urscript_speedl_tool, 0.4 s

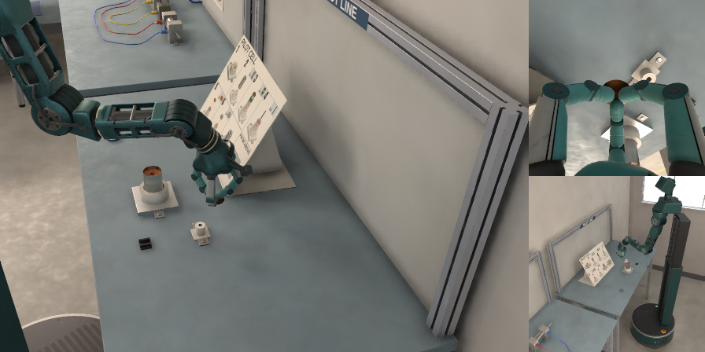R -85 815 1052, 1 100 0, -91 1 -41, 8, tips 0 -13 136, 10 6 136, -10 6 136. Base. Camera 887, 2 58 82, 100 -4 0

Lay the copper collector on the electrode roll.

speedl(in_tool([-0.170, 0.127, -0.071, 0.00, 0.00, -0.55]), a=5)
rq_move(255)
set_thumb([0.000, 0.000, 0.000])
set_index([0.000, 0.000, 0.000])
set_middle([0.000, 0.000, 0.000])
set_base([0.000, 0.000, 0.000])
